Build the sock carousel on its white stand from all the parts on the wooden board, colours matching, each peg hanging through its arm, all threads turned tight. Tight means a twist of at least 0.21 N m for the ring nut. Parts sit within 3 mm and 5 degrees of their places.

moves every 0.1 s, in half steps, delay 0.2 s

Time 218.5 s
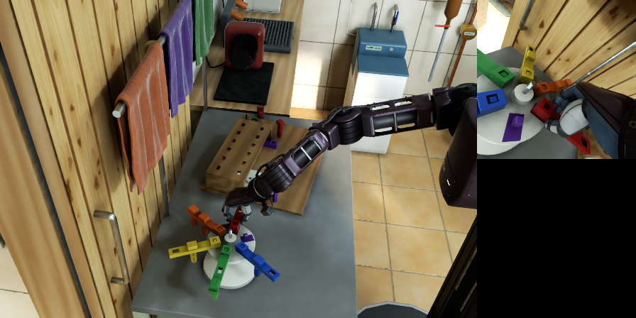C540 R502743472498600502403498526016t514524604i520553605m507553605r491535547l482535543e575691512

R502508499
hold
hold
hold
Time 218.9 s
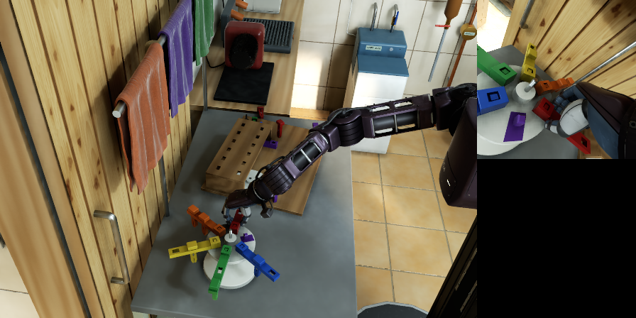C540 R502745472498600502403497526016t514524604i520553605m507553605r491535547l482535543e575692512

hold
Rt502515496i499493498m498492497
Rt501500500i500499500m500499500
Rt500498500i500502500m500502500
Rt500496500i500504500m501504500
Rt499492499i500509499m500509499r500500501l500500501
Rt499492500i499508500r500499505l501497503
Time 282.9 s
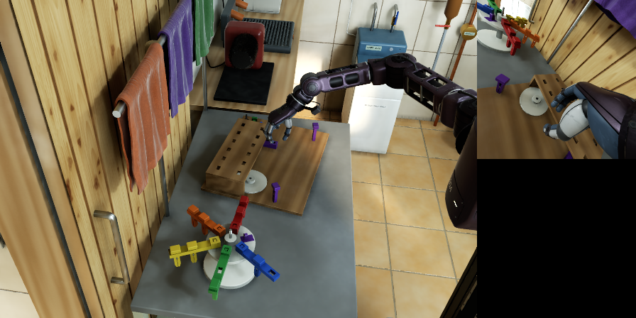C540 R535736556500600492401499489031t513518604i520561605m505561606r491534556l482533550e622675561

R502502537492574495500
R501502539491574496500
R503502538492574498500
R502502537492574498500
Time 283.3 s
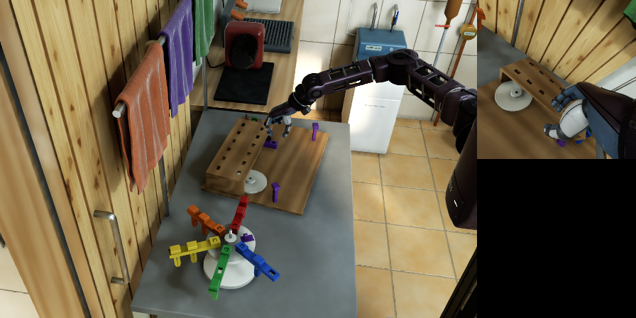C540 R535736563498599487407503538031t513518604i520561605m505561606r491534556l482533550e622673561

R502502537493574500500
R502502537491574501500e481498493
R502502537492572503500e480496491
R502500537492572503500
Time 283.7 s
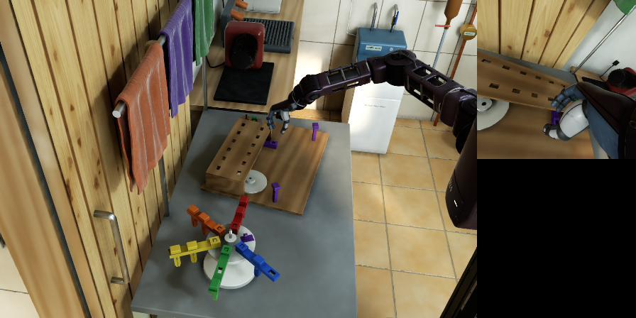C540 R535737570492598484432507573031t513518604i520561605m505561606r491534556l482533550e620674560

R504502536492574503500
R504502536493574504500
R504504536494572506500
R504510536494572506500
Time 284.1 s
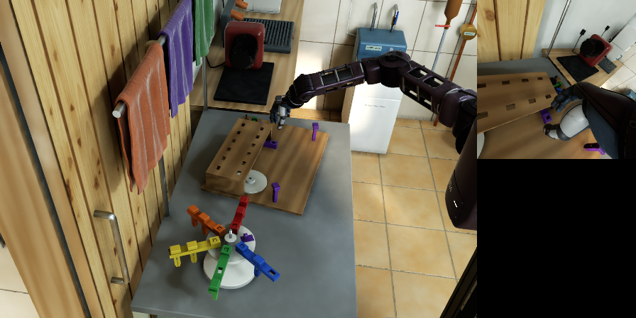C540 R535738578483597484474511596031t513518604i520561605m505561606r491534556l482533550e616674558

R503536531494568506500
R503562527496558505500e450536466
R502582515499538503500e453542463
R503586508501520502500
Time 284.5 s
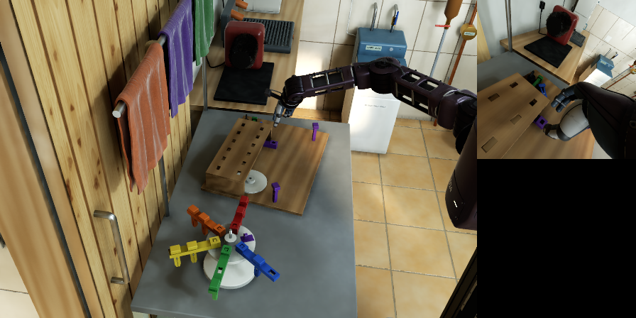C540 R535744586472596491524516596031t513518604i520561605m505561606r491534556l482533550e606679553

R503576501
R502556499
R502530496
R502510496
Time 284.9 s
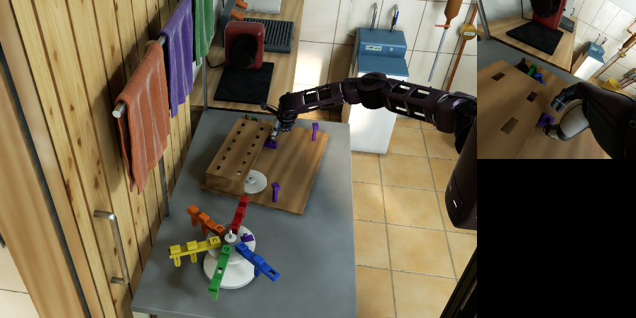C540 R535758587471595494533516593031t513518604i520561605m505561606r491534556l482533550e601686548

hold
hold
hold
R501510497
R501522497501498502500
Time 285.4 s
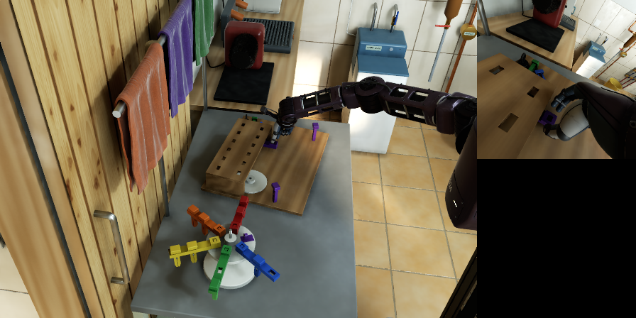C540 R535761587471595494532515593031t513518604i520561605m505561606r491534556l482533550e600688546

R501528497
R502524499t500504500i500495500m500494500
R502516499
R502508499500500500500t500504500i500495500m500494500
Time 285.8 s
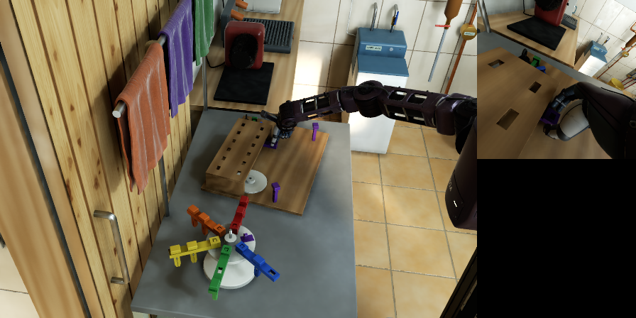C540 R535766587470595494532515594029t513518604i520560605m505560606r491534556l482533550e598692544

R501502497t500504500i500495500m500494499
Ri500495500m500494499
Rt500499500i500495500m500500499
Rt500501500i500498500m500499500
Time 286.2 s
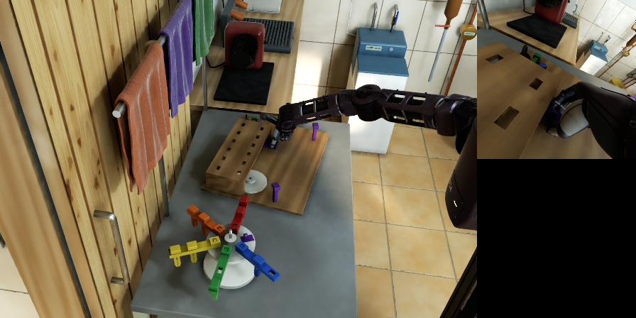C540 R535767587470595494532516594020t513521604i520555605m505554605r491534556l482533550e598693542

Rt501513497i499496498m500495498r500500499
Rt502524492i498491496m499489495r500500497l500500498
Rt503531488i498487495m499486494l501500498
R513496494t503529488m499486493
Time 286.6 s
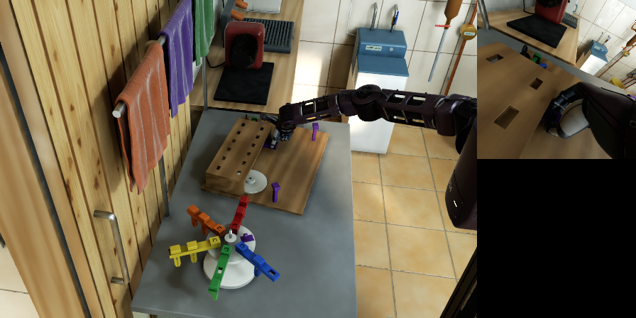C540 R535767587470595494532516594018t513522604i520553605m505553605r491534555l482533550e598693542

R530492488i498486495r500500498l501501498
R550490482499500498500r500500498
R566490477t502527489m500485493r500500498l500500498
R573494473e563470550
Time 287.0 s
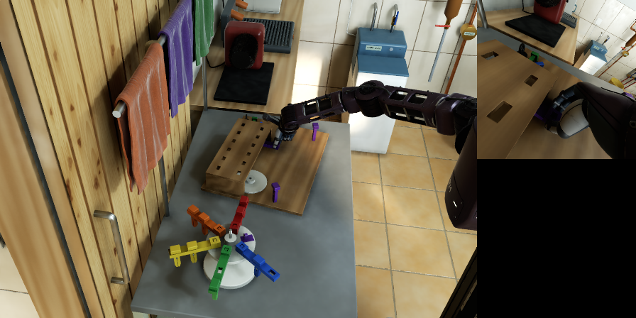C540 R538767586471595494532515594016t513524604i520553605m504553605r491534552l483533547e601691546

R574498472r500500498l500500498
R573500473
R574500474
R568488476r500501498l500501499
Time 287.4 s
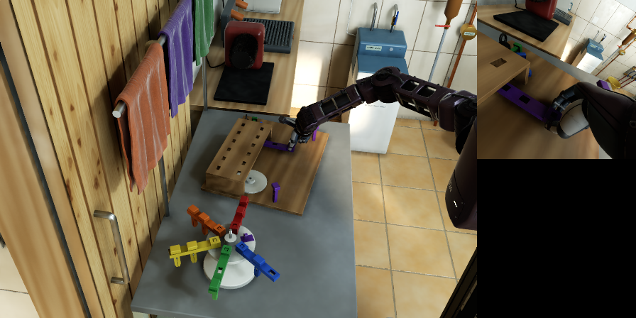C540 R554766581471595494532515594016t513524604i520553605m505552605r492534550l482533545e617685557

R555466479
R536434482500498500500
R518402484500494500500
R497396469500476500500
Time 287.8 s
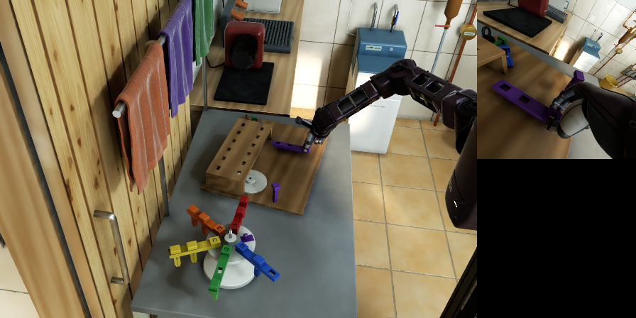C540 R564762577471595494532515594016t513524604i520553605m505552605r492535548l482534544e625682561

R485420439500452500500r500501499l500501499
R477456415500434500500
R475482405500426500500e509488504
R473496401497422499500
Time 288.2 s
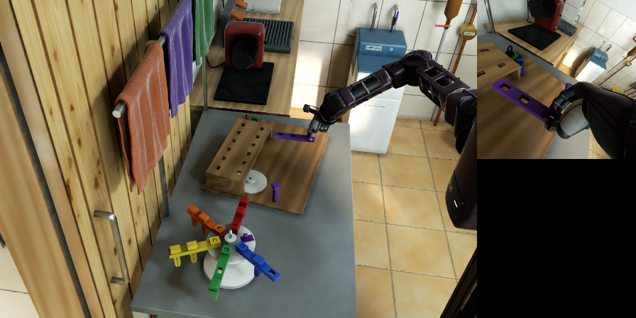C540 R563744566473595487505515599016t513524604i520553605m505552605r492535547l482535543e635675564

R475502400497422499500
R476504402500424500500
R475504400500424500500
R475504400500424500500
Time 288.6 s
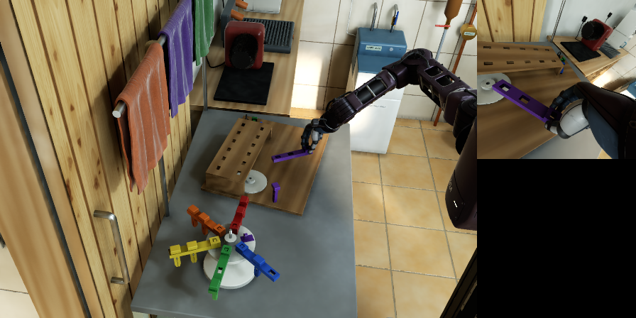C540 R559744550483595476461516591016t513524604i520553605m505552605r492536547l482535543e635674564

R475502400498422501500
R475502400498422501500
R475502400498424501500e451494486
R475502400500424500500
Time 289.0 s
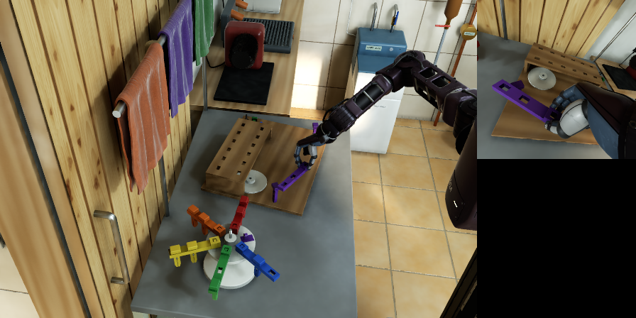C540 R553745528499595470417516553016t513524604i520553605m505552605r492536547l482535543e627676562

R473502398500424500500
R473504398500424500500
R475504397498424501500
R476502399498424501500
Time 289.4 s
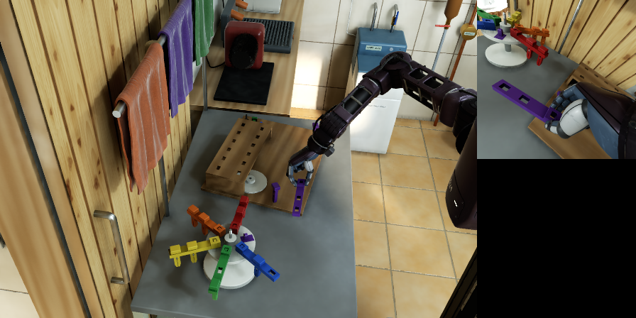C540 R549746511512595473402516511016t513524604i520553605m505552605r492536547l482535543e618675559

R477502396500422500500
R477512401501426502500
R479532404501428502500
R485558424500442500500e440548436
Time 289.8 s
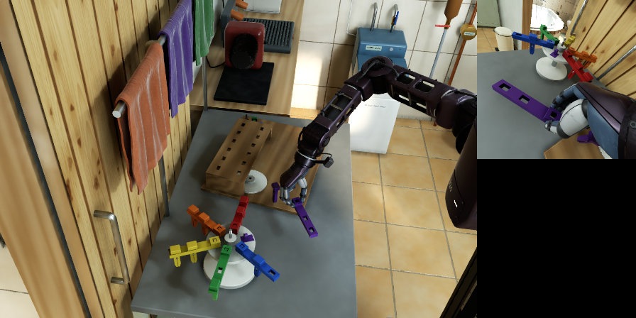C540 R544747491525595482409516461016t513524604i520553605m505552605r492536547l482535543e603675551

R491580452500462500500e457558444
R497586476498482501500e482556464
R502574492
R503548498
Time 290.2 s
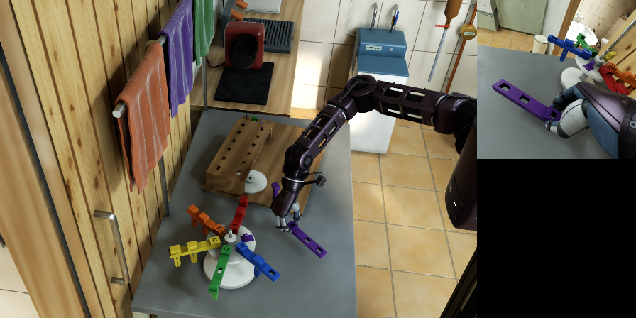C540 R541759479529595491428516433016t513524604i520553605m505552605r492536547l482535543e590683539

R502522499
hold
hold
hold
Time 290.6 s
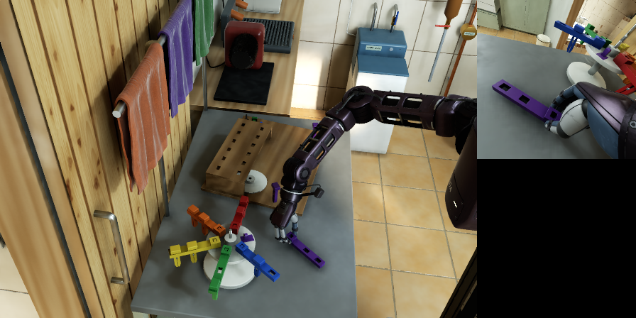C540 R541767478529595491428515432016t513524604i520553605m505552605r492536547l482535543e589690535

R502500499
R502504499497500502500
R501506502492500503500
R502508503490500504500
R501508502492500503500
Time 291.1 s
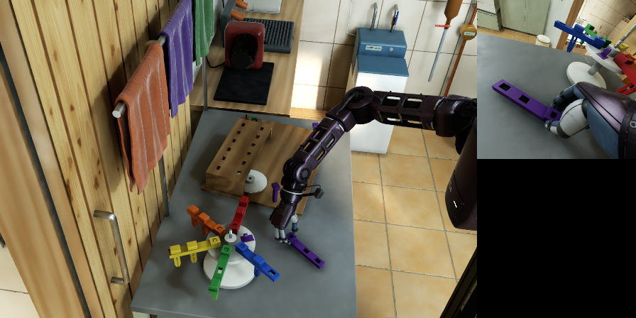C540 R541768478528595490428514432016t513524604i520553605m505552605r492536547l482535543e590690535

hold
R502504496498500501500
R502504496
R501506497
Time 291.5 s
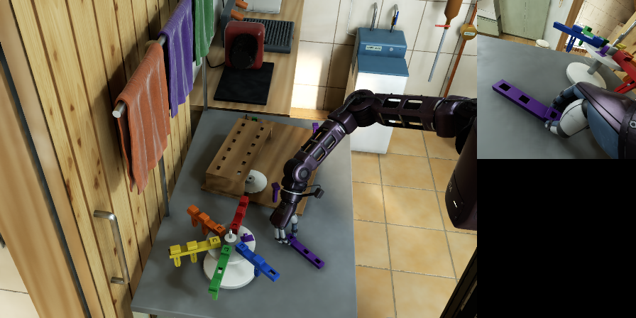C540 R541769479527595485428510431016t513524604i520553605m505552605r492536547l482535543e592693536

R501504497
R502498499
hold
hold
hold
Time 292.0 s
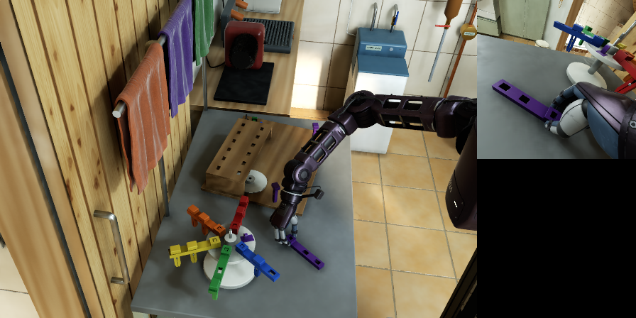C540 R541770479527595485428509431016t513524604i520553605m506552605r492536547l482535543e592694536

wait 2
Rt500523491i498489496m499487494
Rt500510498i499495499m500494498
Rt500499500i500501500m500501500
Rt501497500i500503500m500503500
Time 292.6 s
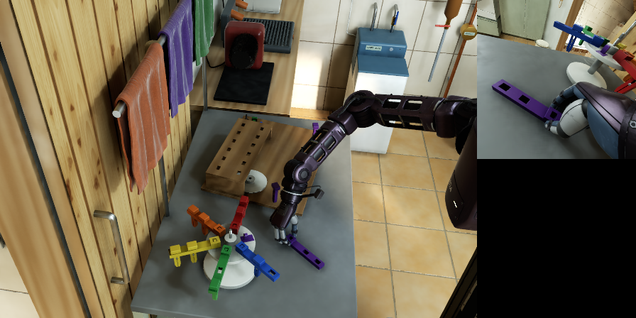C540 R541770479527595485428509431016t513523604i520553605m505552605r492536547l482535543e592694536

Rt501496500i500505500m500505500
Rt500493500i500509500m500509500r500500502l500499503
Rt500495500i500507500r500499503l500499502
Rr500498504l501498505
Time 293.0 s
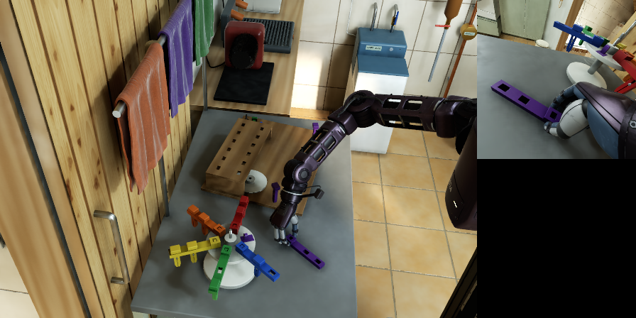C540 R541770479527595485428509431023t513520604i520556605m506556605r492536547l482535543e592694536

Rr500499505l500500503
Rl500500503
Rr500500503l500500501
Rt500501500l500500501
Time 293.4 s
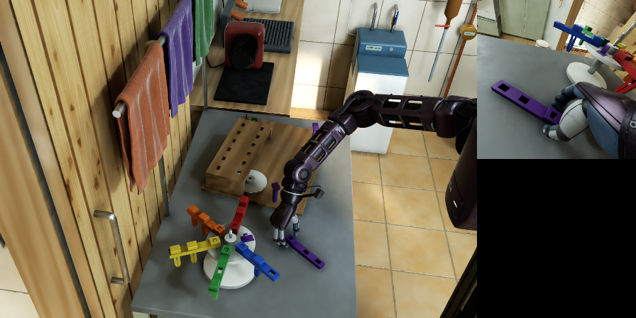C540 R541770479527595485428509431034t513516604i520562605m506563605r492534552l482533547e592694536

Rm499501500r500500502
Rl500500501
Rr500500501l501499502
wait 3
R501502497
Rm501500500
hold
Rm501501501
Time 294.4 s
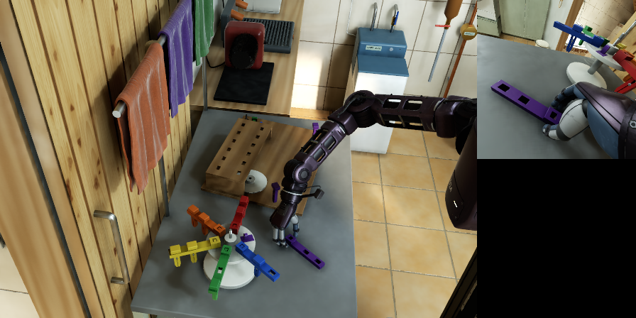C540 R541770479527595485428509431033t513516604i520562605m506562605r492534556l482533550e592694536

R503500498m500501501
hold
R503490498
R505464497501500502500m500501501
R506448494505500508500t499499500i500501500
R511456488513502520500e494440516
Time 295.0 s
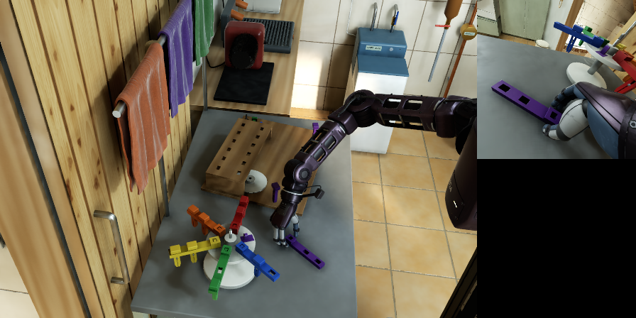C540 R541769479527595485428509431034t513516604i520562605m505563606r492534556l482533550e592694536

R521476482517502527500m500500499e492446510
R527488476517500530500e505480511
R524506478514500526500e516522511
R515520486511502521500e520546506
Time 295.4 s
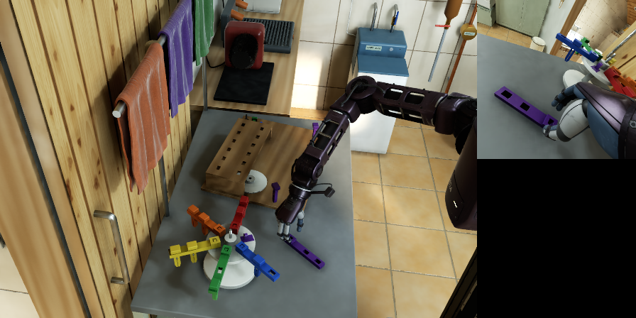C540 R544762476511599495427505432035t512515604i520563605m505563605r492534556l482533550e592684540

R507520493507502515500e513534501
Re507518500
R501502497
hold
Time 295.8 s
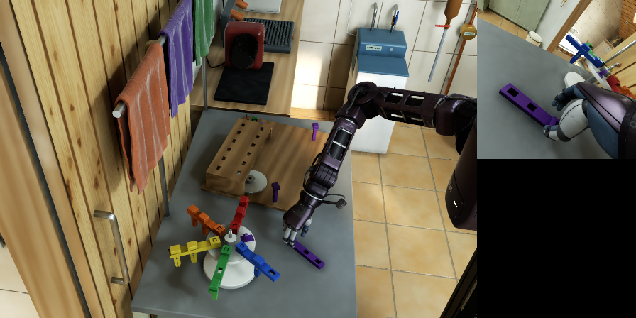C540 R546765475500600500426500433035t512515604i520563605m505564605r492534556l482533550e594690541

hold
R501510497
R499522498500498500500
R499528498
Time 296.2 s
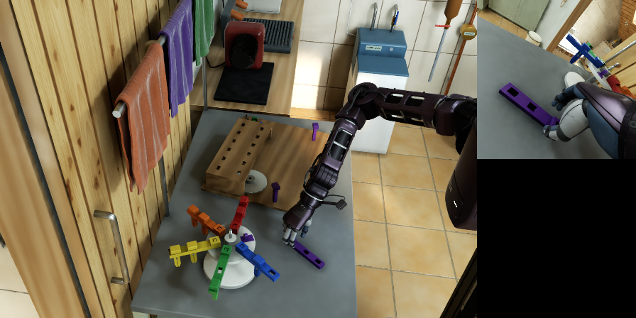C540 R546766475500600500426500433035t512515604i520563605m505564605r492534556l482533550e594691540

R502526499t500505500i500495500m500495500
R502518499
R502510499i500495500
Rt500504500i500495500m500495500
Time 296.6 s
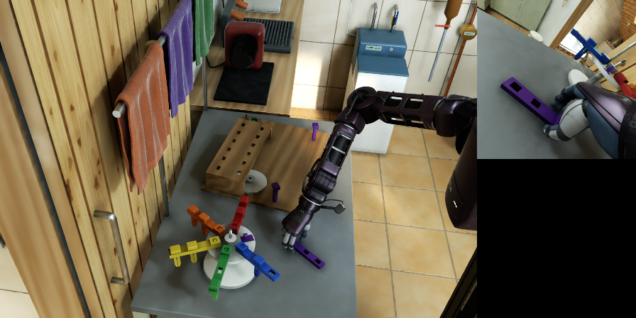C540 R545771475500600500426500432029t512519604i520560605m505560605r492534556l482533550e594693539

Rt500503500i500495500
Rt500503500i500495500m500496500
Rt500504500i500495500m500495500
Rt500499500i501500500
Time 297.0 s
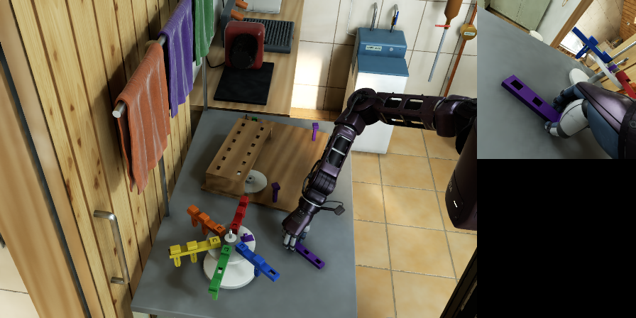C540 R545771475500600500426500433021t513522604i520555605m505555605r492534556l482533550e594694539

Rt500501500i500499500m499500500
Rt501512497i499494498m500496498r500500499l500500499
R501488497t502524492i498488496m499492496r500500497l500500498
R501468497t503530488i498485495m500487494
R501444497t503528488i498485494l501500498
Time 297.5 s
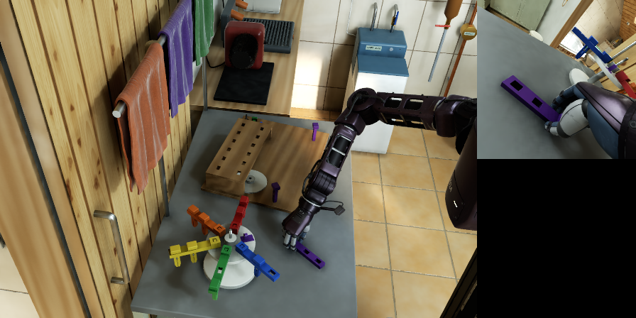C540 R546771475500600500426500433018t513523604i520553605m505554605r492534555l482533550e594694539

R502424499i497484494m499486494r500500498l501500498e496446517
R501414497r500500498
R501414497r500500498l500500498
R502426496
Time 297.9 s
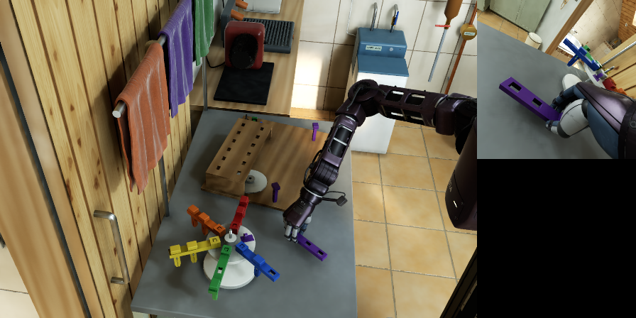C540 R545760475500600500426500433016t512524604i520553605m505553605r492534552l483533547e594688541

R502442499i499484494r500500498l500500498
R502460499
R501482497501498502500
Rr500501498l500501499
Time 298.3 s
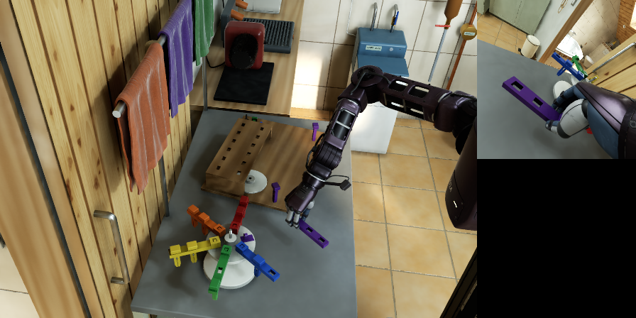C540 R545746475500600500426500433016t512524604i519553605m504553605r492534550l482533545e595678544

R501500497500500500500
hold
hold
Rr499501499l500501499 B500500501
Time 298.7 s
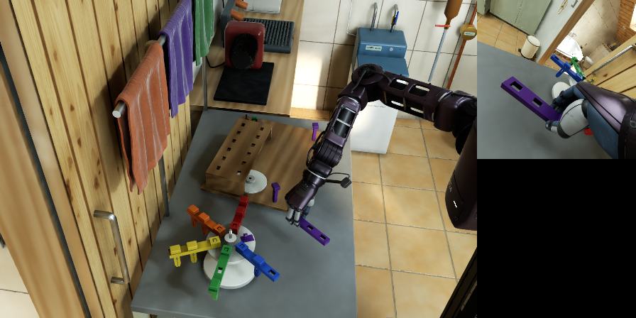C540 R545745475500600500426500432016t512524604i520553605m504553605r492534548l482534544e595677544

B499497508
B499493523
B498488540
B497483555
B497480565
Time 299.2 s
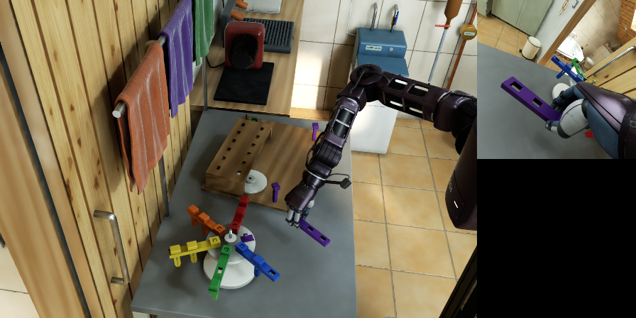C540 R545745473500600500428500430016t512524604i520553605m504553605r491535547l482535543e593677544

B497477572
B497477575
B496478572
B497480566
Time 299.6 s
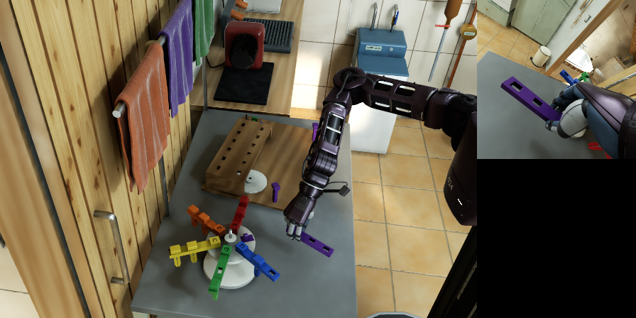C540 R544745458500600500443500417016t512524604i520553605m504553605r491535547l482535543e575677536

B497483555
B498487541
B499492525
hold
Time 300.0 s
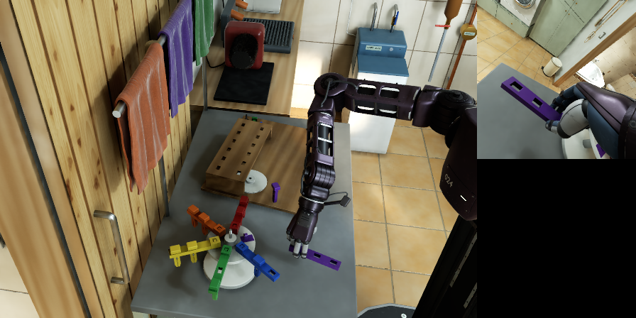C540 R546745447500600500458500409016t512524604i520553605m504553605r491535547l482535543e565677530

hold
hold
hold
hold
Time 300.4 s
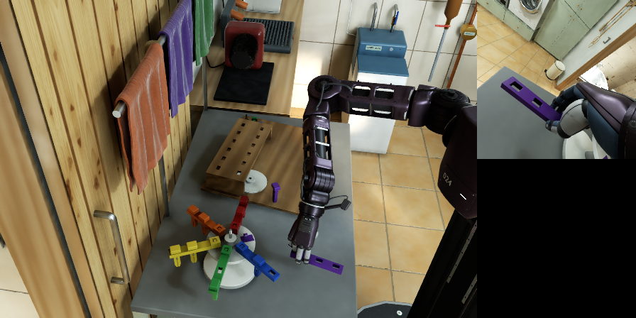C540 R546745443500600500462500408016t512524604i520553605m504553605r491535547l482535543e561677527

R483494511500488500500
R463486521500476500500
R443478529500466500500
R433476533501462502500e503484508
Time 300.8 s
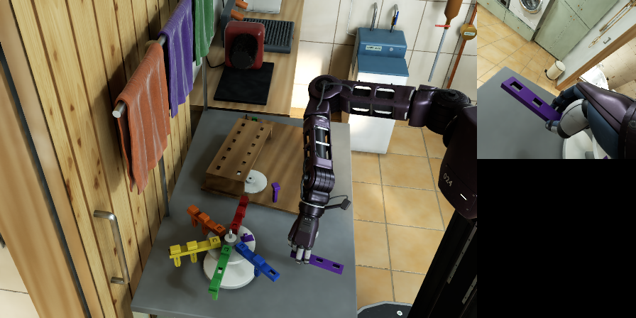C540 R544744445500600500466500406016t512524604i520553605m504553605r491535547l482535543e562674528

R422472538501456502500
R417470545502450499500
R416468546499446498500
R421470540498448501500
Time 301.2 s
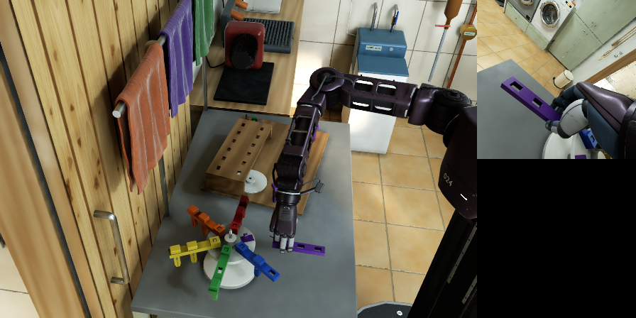C540 R530740452500600501492501400016t512524604i520553605m504553605r491535547l482535543e562674528

R437482531498458501500
R459504521500474500500
R481516512501486502500
R494512506501494502500
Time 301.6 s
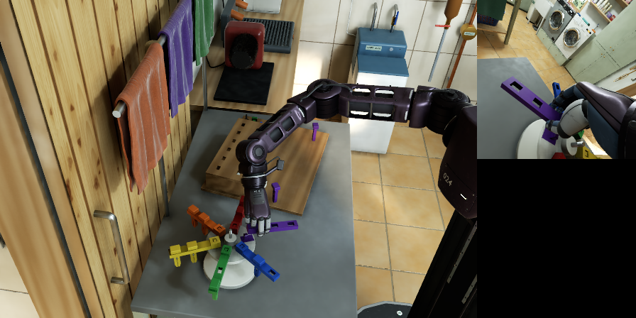C540 R516735460500600500521499402016t512524604i520553605m504553605r491535547l482535543e560678522

hold
hold
hold
hold
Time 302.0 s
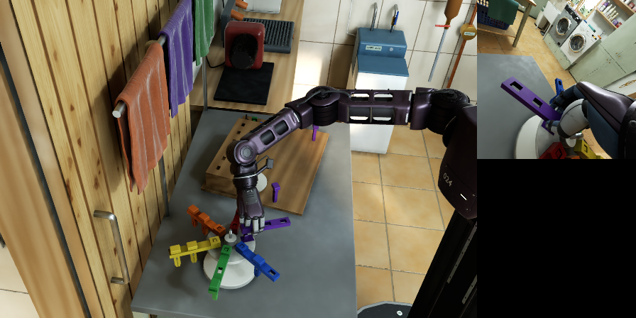C540 R514737461500600500527500404016t512524604i520553605m504553605r491535547l482535543e559680518

R501500494501500497500
R501502494501502494500
R501504494502502496500
R502506499
R503508498
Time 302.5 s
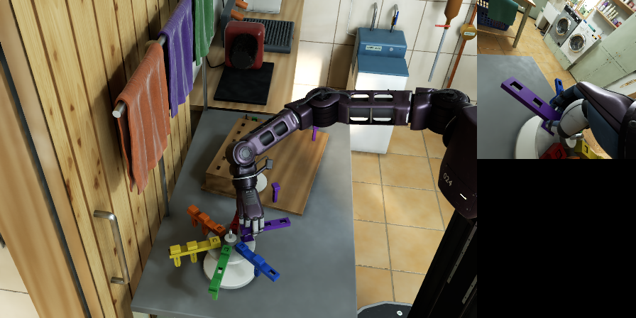C540 R514738461502600500527499404016t512524604i520553605m504553605r491535547l482535543e558680516

R503508498
R503508498
R502508499
R502508499
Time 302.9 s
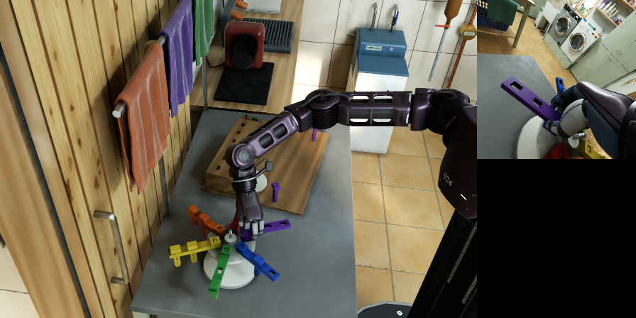C540 R514740461503600501526500403016t512524604i520553605m504553605r491535547l482535543e558681516

R502508499
R502510499
R502498499
Rt502527489i497483493r500501500
